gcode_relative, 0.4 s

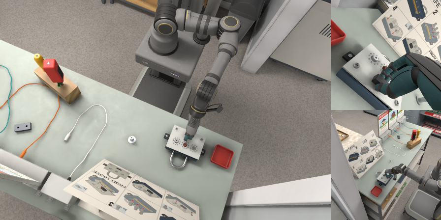R 450 280 59, 5 0 -100, 100 -1 5, 8, tips 13 27 104, 18 47 106, 4 48 105. Base. Camera 779 216 990, -39 -7 -92, -39 92 9

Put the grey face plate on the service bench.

G91 G1 X0.2 Y-0.2 Z3.3 A0.0 B0.0 C0.0 S0.0
